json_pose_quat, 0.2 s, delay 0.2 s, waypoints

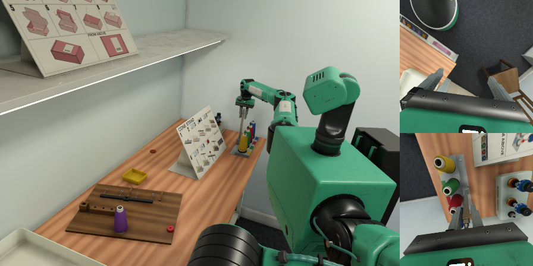R 29 -987 203, -1 -2 -100, 89 -45 0, 22. L 433 487 428, 0 0 -100, 0 100 0, 110. Base. Camera 491 679 881, -11 -89 -43, -99 8 8
{"right": {"position": [0.029, -0.987, 0.203], "rotation": [0.005, 0.851, 0.524, -0.009], "gripper": 0.022}, "left": {"position": [0.433, 0.487, 0.428], "rotation": [0.001, 0.000, -1.000, -0.001], "gripper": 0.110}, "base": [0.000, 0.000, 0.000]}

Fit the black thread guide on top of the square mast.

{"right": {"position": [0.033, -0.982, 0.290], "rotation": [0.005, 0.851, 0.525, -0.009]}, "left": {"position": [0.433, 0.488, 0.427], "rotation": [0.000, 0.000, -1.000, 0.000]}}
